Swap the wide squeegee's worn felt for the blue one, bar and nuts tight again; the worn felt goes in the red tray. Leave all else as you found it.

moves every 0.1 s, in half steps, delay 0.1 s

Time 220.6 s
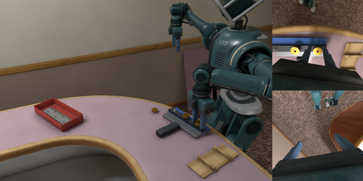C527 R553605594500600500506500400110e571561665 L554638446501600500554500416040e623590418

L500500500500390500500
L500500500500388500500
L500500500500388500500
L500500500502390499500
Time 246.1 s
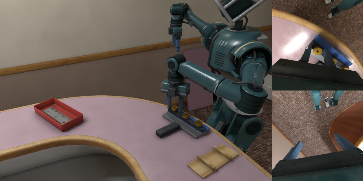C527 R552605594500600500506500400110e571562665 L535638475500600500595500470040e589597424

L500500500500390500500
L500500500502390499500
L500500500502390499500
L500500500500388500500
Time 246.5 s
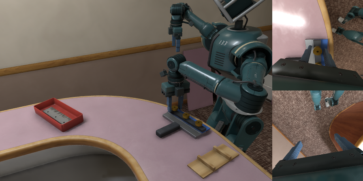C527 R552605594500600500506500400110e571561665 L535638475500600500586500551040e589597424

L500500500500388500500e498494501
L500500500500390500500
L499500498502390499500
L500500500502390499500
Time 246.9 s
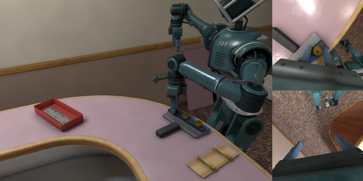C527 R553605594500600500506500400110e572562665 L535638475500600500519500598040e589596424

L500500500499390498500
L500500500499390498500
L500500500500388500500e500492500
L500500500500388500500
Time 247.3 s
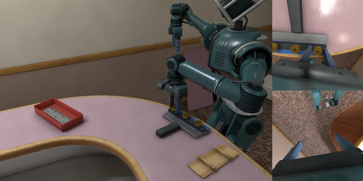C527 R552605594500600500506500400110e571562665 L535638475501600500439500579040e589596424

L500500500500390500500
L500500500500392500500
L500500500500404500500
L500500500500422500484
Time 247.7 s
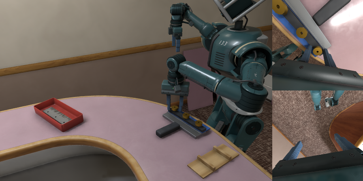C527 R552605594500600500506500400110e571562665 L535638475500600500401500512040e589596424

L500500500500454500500
hold
hold
hold
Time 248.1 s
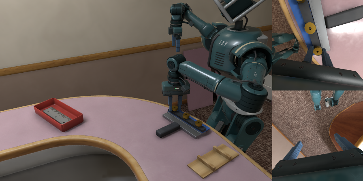C527 R553605594500600500506500400110e571562665 L535638475500600500400500491027e589596424

L500500500500500500496
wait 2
L500500500500550500500
L500500500500600500500
L500500500500616500500e503496497
L500500500500616500500
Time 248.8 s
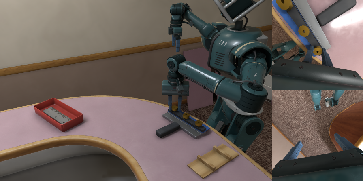C527 R552605594500600500506500400110e571562665 L535638475500600500413500549027e589596424

L500500500500616500500
L500500500500618500500
L502500499500618500500
L502500499500618500500
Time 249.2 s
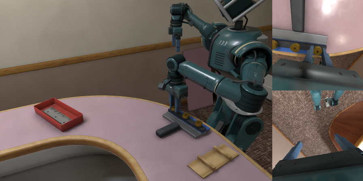C527 R552605594500600500506500400110e571562665 L535638475501600500483500599027e588597424

L502500499500618500500e500498500
L502500499501618502500
L502500499501616502500
L500500500498616501500
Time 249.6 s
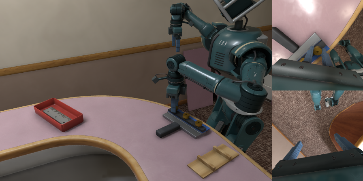C527 R552605594500600500506500400110e571562665 L535638475500600500558500582027e589597424

L499500498498618501500
L499500498500618500500e500498500
L499500498500618500500
L499500498499616502500
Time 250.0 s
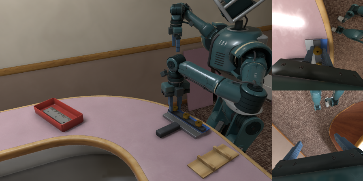C527 R553605594500600500506500400110e571562665 L535638475501600500600499495027e589597424

L499500498499616502500
L499500498500618500500e500498500
L499500498500618500500
L499500498499618502500
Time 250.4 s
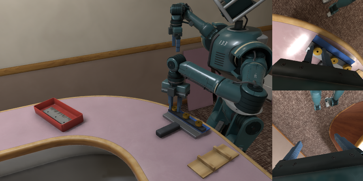C527 R553605594500600500506500400110e571562665 L535638475500600500567500426027e589597424

L500500500499618502500
L500500500500614500500
L500500500500594500500e500496500
L500500500500570500500
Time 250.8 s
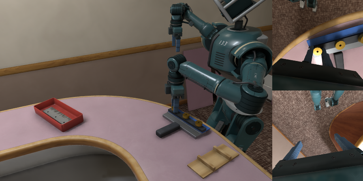C527 R552605594500600500506500400110e571562665 L535638475500600501488501401027e589597424

L500500500500546500500
L500500500500526500513
L500500500500512500500
hold
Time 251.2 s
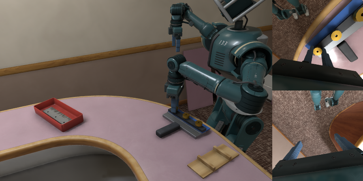C527 R553605594500600500506500400110e571562665 L535638475500600501458501409035e589597424

hold
L500500500500494500500
L500500500500468500500
L500500500500436500500
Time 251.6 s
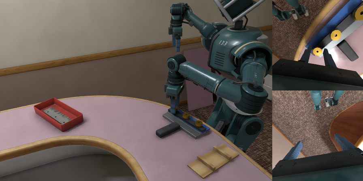C527 R553605594500600500506500400110e571562665 L535638475500600501462501407040e589597424

L500500500500410500500
L500500500500396500500
L500500500500392500500e498492501
L500500500502390499500
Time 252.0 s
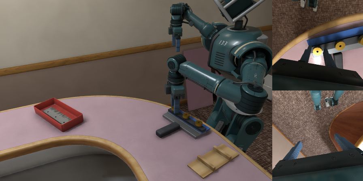C527 R553605594500600500506500400110e571562665 L535638475500600500531500405040e589597424

L500500500502388499500
L500500500500388500500
L500500500500390500500
L500500500500390500500
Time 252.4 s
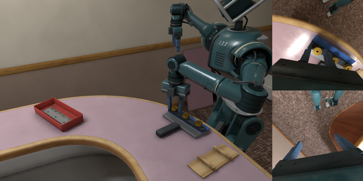C527 R552605594500600500506500400110e572562665 L535638475500600500592500460040e589597424

L500500500502390499500
L500500500502390499500e500494500
L500500500500390500500
L500500500500388500500
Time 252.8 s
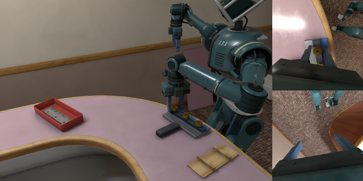C527 R553605594500600500506500400110e572562665 L535638475500600500586500551040e589596424

L500500500500388500500
L500500500500390500500
L500500500502390499500
L500500500502390499500e500492500
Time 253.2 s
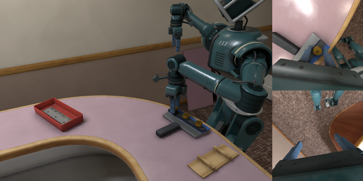C527 R552605594500600500506500400110e571562665 L535638475500600500519500598040e589597424

L500500500500390500500
L500500500500390500500
L500500500502388499500
L500500500502388499500
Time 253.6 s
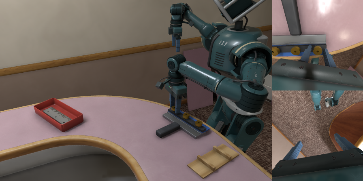C527 R553605594500600500506500400110e571562665 L535638475500600500448500585040e589596424

L500500500500390500500
L500500500499392498500
L498500501499404498500
L500500500500422500484
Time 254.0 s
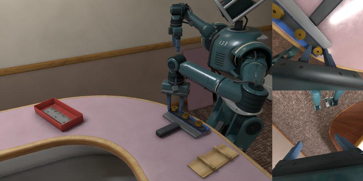C527 R553605594500600500506500400110e571562665 L535638475500600500401500512040e589596424

L500500500500454500500e503492497
hold
hold
hold
